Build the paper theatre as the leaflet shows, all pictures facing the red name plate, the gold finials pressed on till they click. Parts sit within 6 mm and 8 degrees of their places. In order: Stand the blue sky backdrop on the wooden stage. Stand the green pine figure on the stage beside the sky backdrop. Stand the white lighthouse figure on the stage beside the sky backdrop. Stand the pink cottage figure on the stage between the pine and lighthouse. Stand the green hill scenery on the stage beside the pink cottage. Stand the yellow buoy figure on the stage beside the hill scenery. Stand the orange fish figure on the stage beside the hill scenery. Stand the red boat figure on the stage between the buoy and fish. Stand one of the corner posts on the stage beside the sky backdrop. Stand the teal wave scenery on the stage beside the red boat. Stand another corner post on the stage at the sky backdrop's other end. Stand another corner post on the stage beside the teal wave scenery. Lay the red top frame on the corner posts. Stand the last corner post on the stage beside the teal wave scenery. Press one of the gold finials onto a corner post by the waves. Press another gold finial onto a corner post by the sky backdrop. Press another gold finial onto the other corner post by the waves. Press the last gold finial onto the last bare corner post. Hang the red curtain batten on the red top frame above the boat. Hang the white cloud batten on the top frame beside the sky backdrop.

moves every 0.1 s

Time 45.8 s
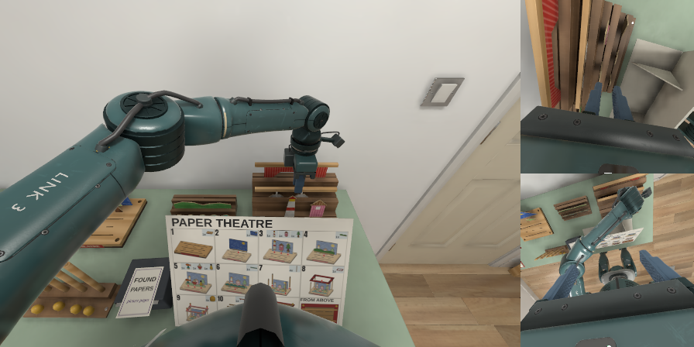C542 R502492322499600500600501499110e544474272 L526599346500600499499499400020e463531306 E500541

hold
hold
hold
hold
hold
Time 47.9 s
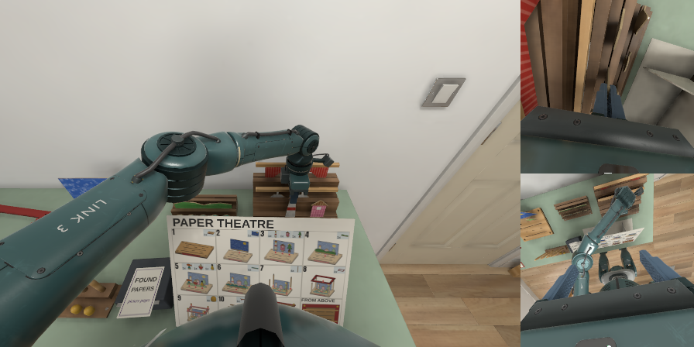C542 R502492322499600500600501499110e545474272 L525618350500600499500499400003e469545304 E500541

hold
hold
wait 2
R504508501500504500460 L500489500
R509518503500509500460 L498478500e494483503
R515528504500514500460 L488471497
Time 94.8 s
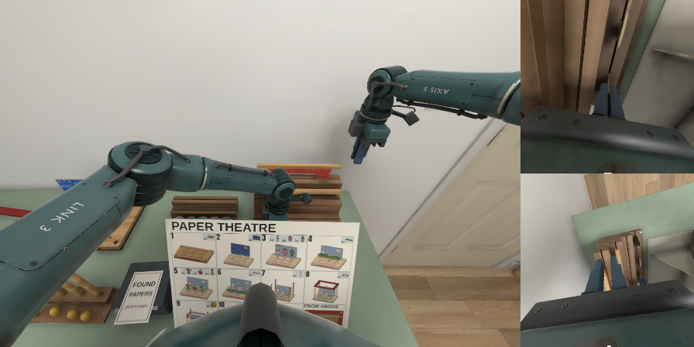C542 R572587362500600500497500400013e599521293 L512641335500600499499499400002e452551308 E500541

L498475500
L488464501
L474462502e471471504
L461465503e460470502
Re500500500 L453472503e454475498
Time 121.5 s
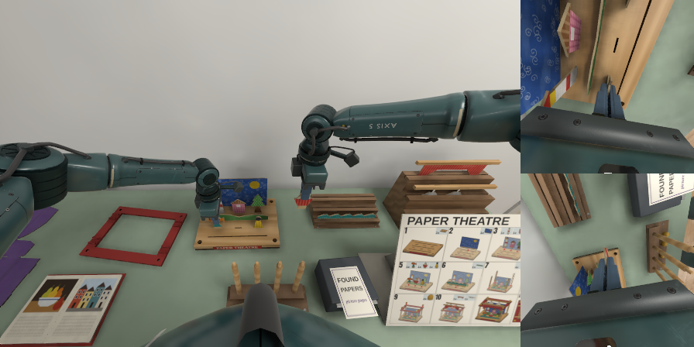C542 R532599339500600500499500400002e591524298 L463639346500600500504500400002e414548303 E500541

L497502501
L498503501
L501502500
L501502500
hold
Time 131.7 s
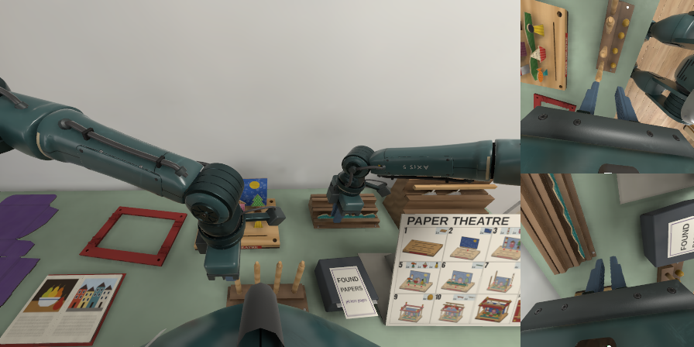C542 R559624338500600500499500400012e606535290 L486601292500600499503499400030e415523303 E500541

L499516516
L500518510
L500518504
L500518501
L500517500
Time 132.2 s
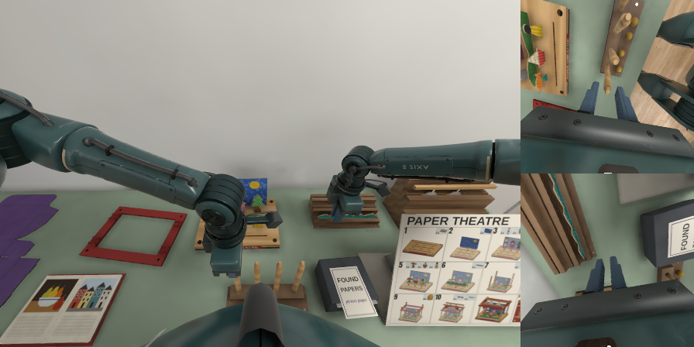C542 R559624338500600500499500400012e606535290 L485610296500600499502499400030e416528304 E500541

L500518500
L500518500
L500518500
L500517500
L501517500
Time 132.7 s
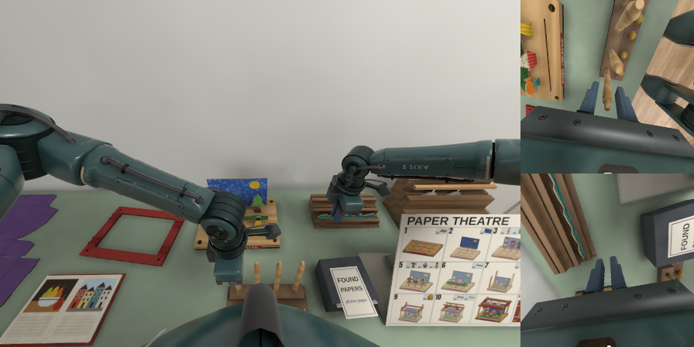C542 R559624338500600500499500400012e606535290 L485619296500600499502499400030e417534305 E500541

L500517500
L500515500e503507502
L500509500e504501501
Le501501501
hold
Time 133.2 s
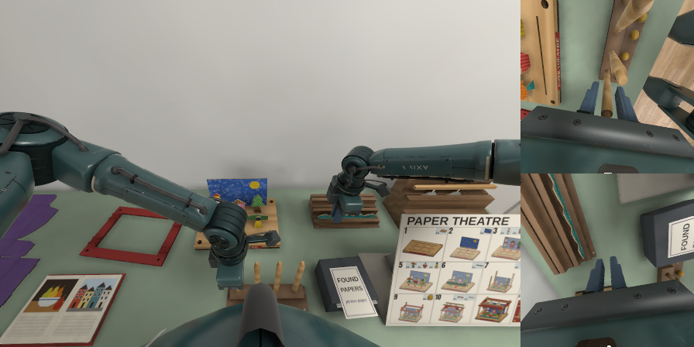C542 R559624338500600500500500400012e606536290 L485625296500600499502499400030e419538306 E500541

hold
hold
L500500500500500500470
hold
hold
hold
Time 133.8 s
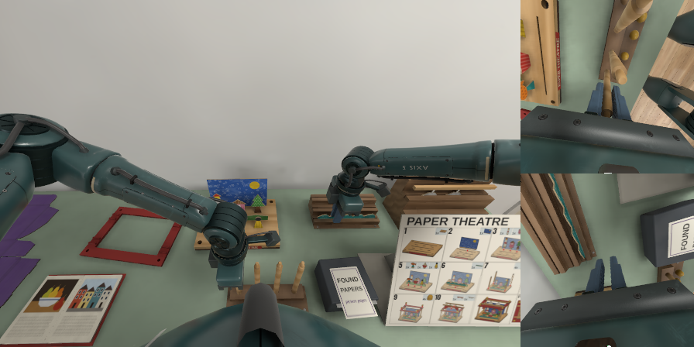C542 R559624338500600500499500400012e606535290 L485625296500600499502499400013e419538306 E500541

hold
hold
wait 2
R507504503 L500488501
R515508507 L499474502
R522512509 L494463508500500499500
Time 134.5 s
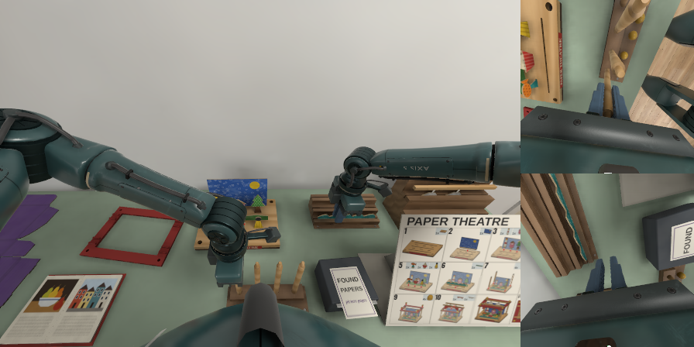C542 R562626340500600500500500400012e606536290 L485620296500600499502499400013e417535306 E500541

R524513509 L487459516500500498500
R521511508 L479464527500500497500
R515507506 L472472536500500497500e464484479
R508504503e500500500 L468481541500500496500e465492478
L466486543500500495500e470498479
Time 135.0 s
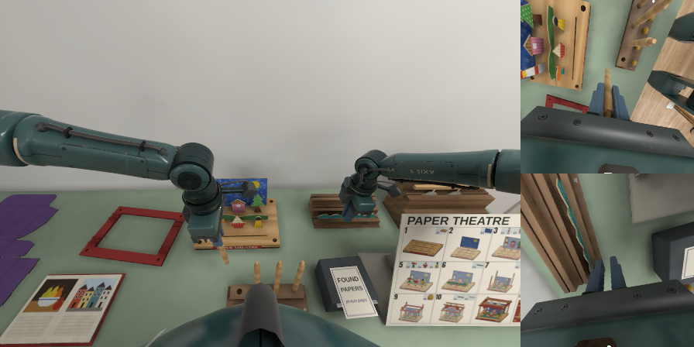C542 R571630343500600500499500400012e608539288 L474603311506600499502499400013e401526297 E500541

L465491544500499495500
R499500500 L465495545500499495500
L465498545500500496500
L465499545501500496500
L465500545501500495500
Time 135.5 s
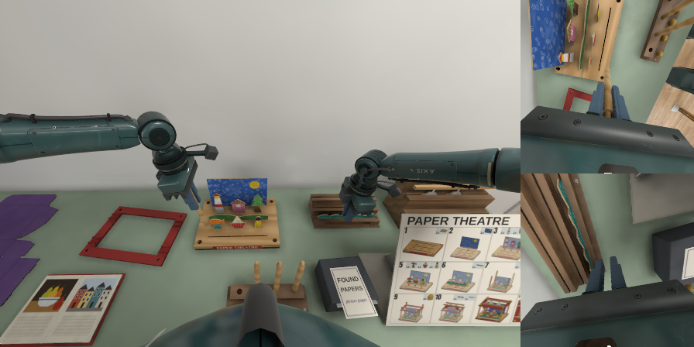C542 R571630343500600500499500400012e608538288 L456600334515599499502498400013e391529290 E500541

L466501544501500495500e498506499
L466508543501500496500
L468515542501500496500
L470520539500500496500
L473520535500500496500
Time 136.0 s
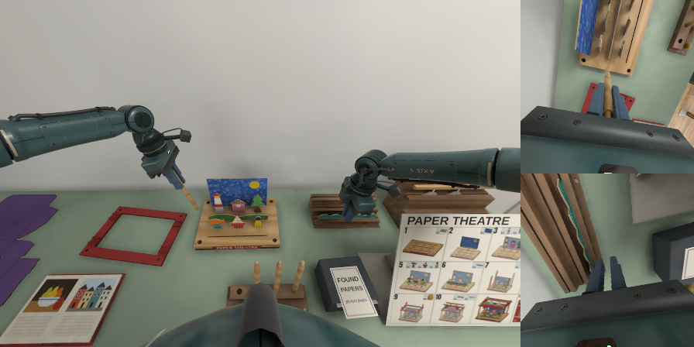C542 R571630343500600500499500400012e608538288 L439605356524597499502499400013e393535292 E500541

L479517527501499497500
L486512519
L494506510
hold
hold
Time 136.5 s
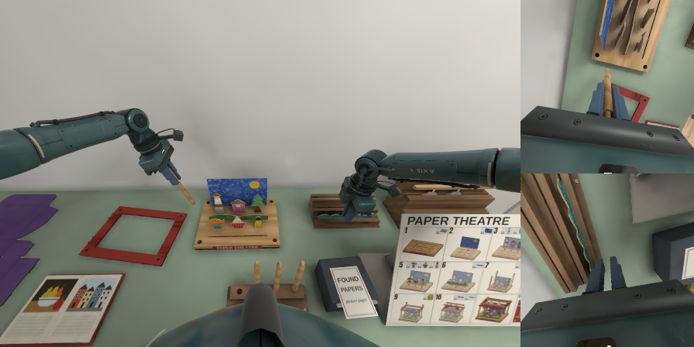C542 R571630343500600500499500400012e608538288 L432611365526597500503499400013e397540295 E500541

L500500499
R501501501
R505505506
R511510513
R517515521
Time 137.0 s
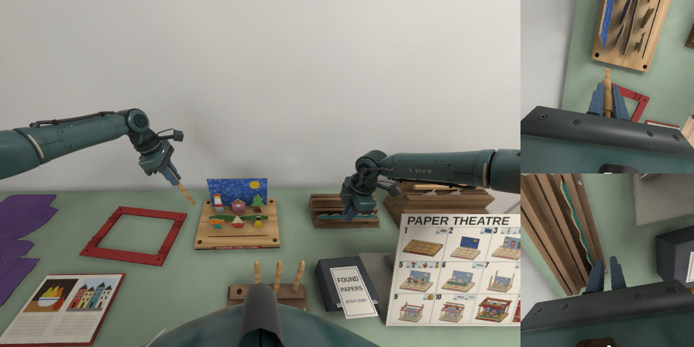C542 R573632346500600500499500400012e607540289 L432611364526597500503500400013e397540295 E500541

R520518525
R518519522
R514518517
R508517510
R504516505
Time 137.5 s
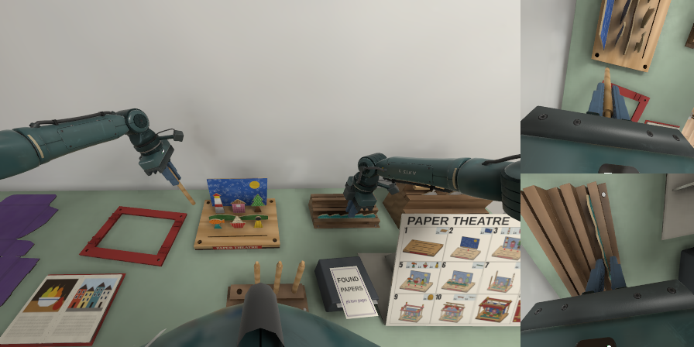C542 R581641355500600499499499400012e601549293 L432611364526597500503499400013e397540295 E500541

R501515501
R500513501501501499496
R500508501
R501503501500500500493
R500500501
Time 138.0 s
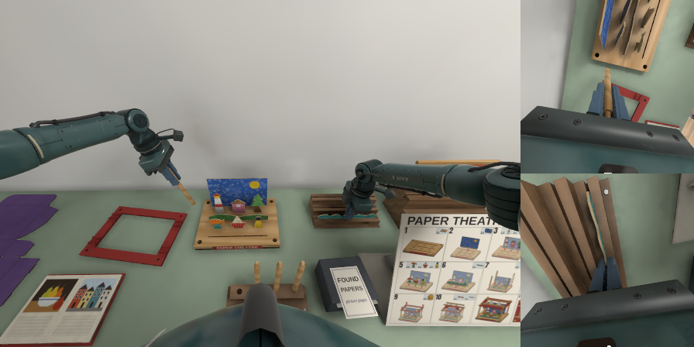C542 R582646356500600500499500400003e599552294 L432611364526597500503499400013e397540295 E500541

R500500500
hold
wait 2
R500489500
R499477500
R492464498
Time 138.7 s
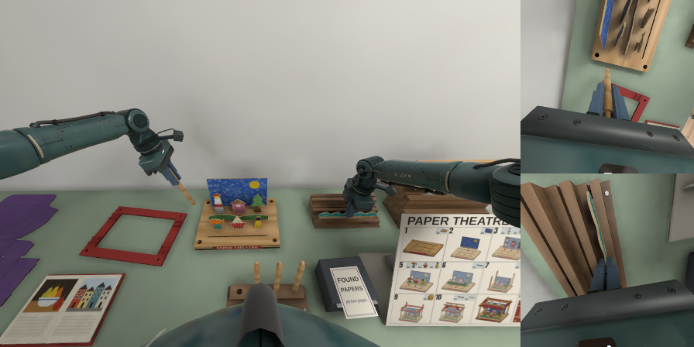C542 R582642356500600500499500400002e600549293 L432611364526597500503499400013e397540295 E500541

R482459496
R471460494e503472500
R463464492
R457469490
R454475489
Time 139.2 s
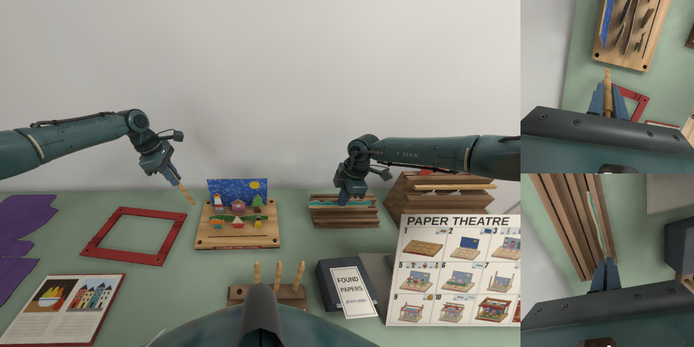C542 R566623353500600500499500400002e601537294 L432611364526597500503499400013e397540295 E500541

R451483489
R448489489
R447495488e474495514
R447498488500499500500e471495514
R447500488
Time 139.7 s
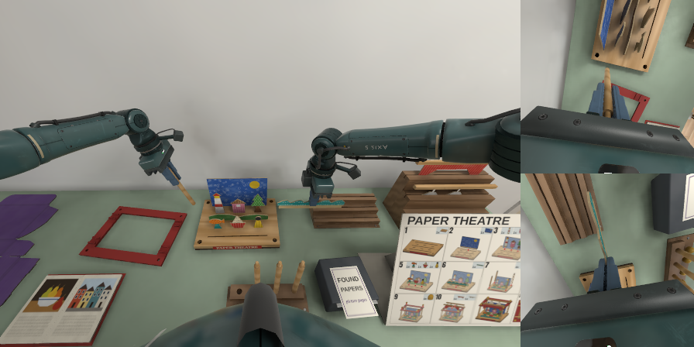C542 R540617347500600500499500400002e590533300 L432611364526597500503499400013e397540295 E500541

R446500488
R447501488
R447502489
R448505489
R449510489
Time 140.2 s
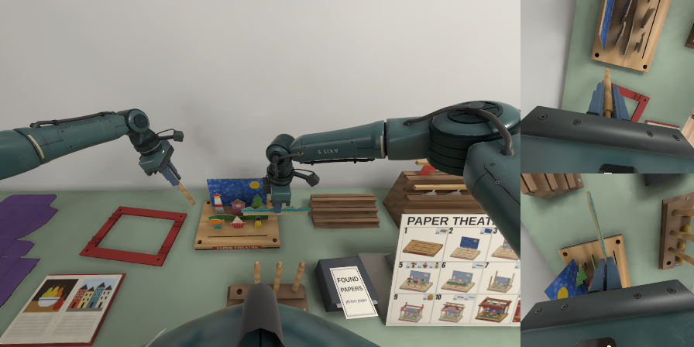C542 R512619342500600500500500400002e571535306 L432611364526597500503499400013e397540295 E500541

R450517489
R452522489
R458525490
R465525492e464517497
R473521494
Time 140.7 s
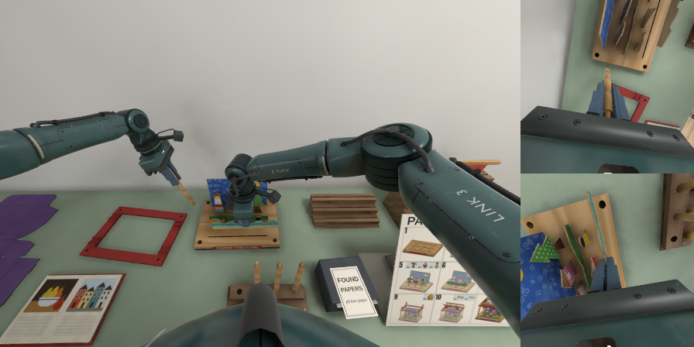C542 R489630337500600500500500400002e550544307 L432611364526597500503499400013e397540295 E500541

R481515496
R490508498
hold
hold
R501500500500499500500
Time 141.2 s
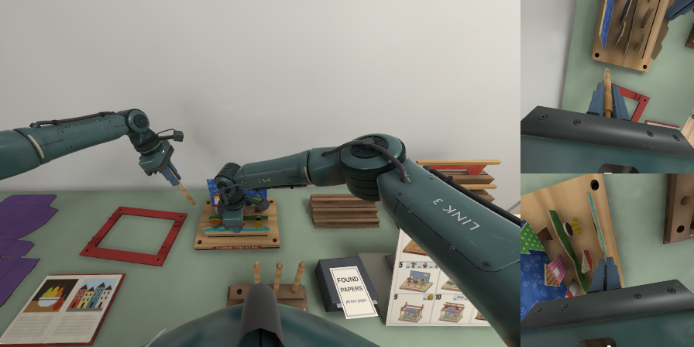C542 R483634336500600500500500400002e545547306 L432611364526597500503499400013e397540295 E500541

hold
hold
R500507503
R500514507
R500516507
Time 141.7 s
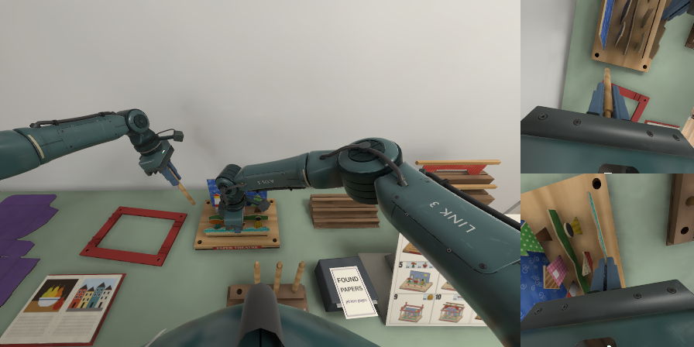C542 R483637337500600500501500400002e543550306 L432611364526597500503499400013e397540295 E500541

R500514506
R500511504
R500509502
R499505501
R500504500
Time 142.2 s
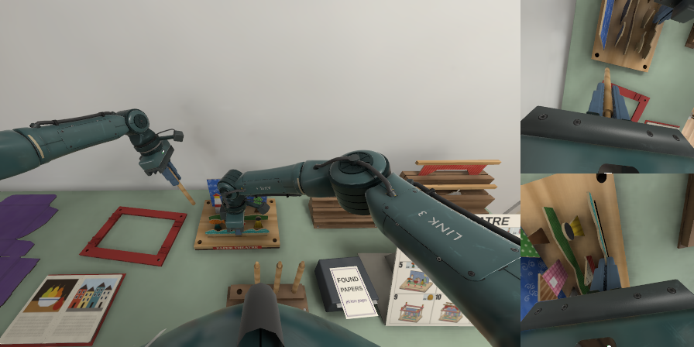C542 R483642339500600500501500400002e541554304 L432611364526597500503499400013e397540295 E500541

R500502500
hold
R500500499
R500501497
R500501497
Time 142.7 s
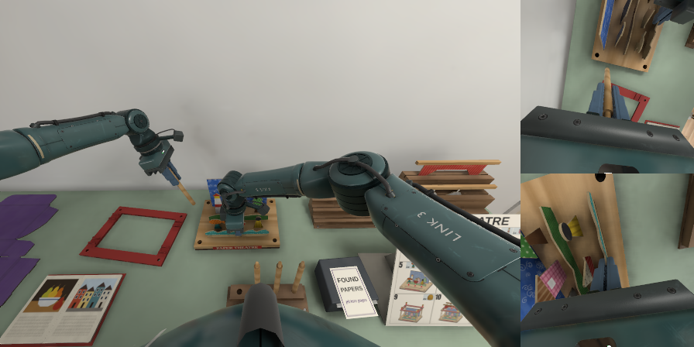C542 R483643338500600500501500400002e541554304 L432611364526597500503499400013e397540295 E500541

R500500499
R500500501
R500500503
R500500503
hold
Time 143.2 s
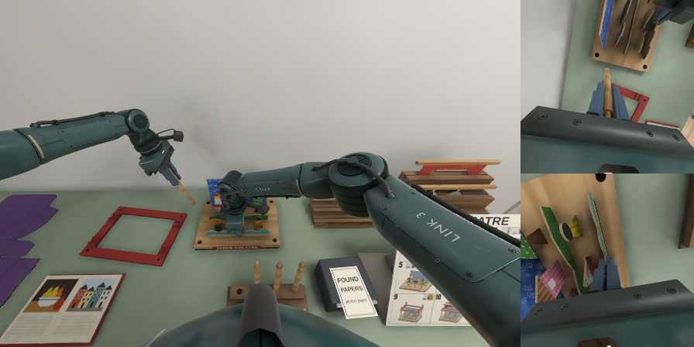C542 R484643339500600499500499400002e541555304 L432611364526597500503499400013e397540295 E500541

R500501499
R500501497
R501501498
R502501500
R500502501
